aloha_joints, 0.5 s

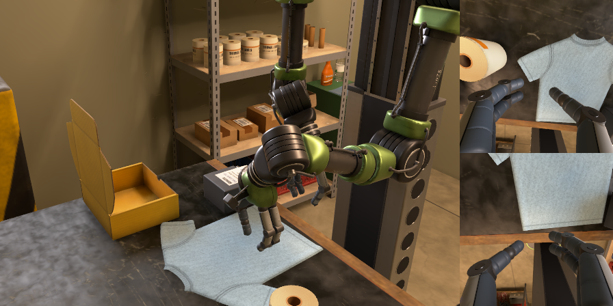R joints -47 -10 124 26 -83 141, 287 72 1002, 0 -1 -100, 0 -100 1, 39, tips 0 -29 145, 12 28 147, -12 28 147. L joints -2 8 106 42 -107 107, 501 140 1013, 0 -1 -100, 0 -100 1, 40, tips 0 29 145, 12 -28 146, -12 -28 146. Torso joints 760. Base. Camera 1044 775 1612, -54 -72 -44, -80 60 0
[-0.032, 0.139, 1.844, 0.737, -1.860, 1.864, 0.32, 0.000, 0.029, 0.145, 0.012, -0.028, 0.146, -0.012, -0.028, 0.146, -0.820, -0.181, 2.157, 0.457, -1.442, 2.457, 0.31, 0.000, -0.029, 0.145, 0.012, 0.028, 0.147, -0.012, 0.028, 0.147, 0.760, 0.000, 0.000, 0.000]

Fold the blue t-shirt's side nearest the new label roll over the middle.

[-0.030, 0.140, 1.841, 0.736, -1.860, 1.862, 0.32, 0.000, 0.029, 0.146, 0.012, -0.028, 0.146, -0.012, -0.028, 0.146, -0.820, -0.179, 2.155, 0.457, -1.442, 2.457, 0.31, 0.000, -0.029, 0.145, 0.012, 0.028, 0.147, -0.012, 0.028, 0.147, 0.760, 0.004, 0.016, 0.009]
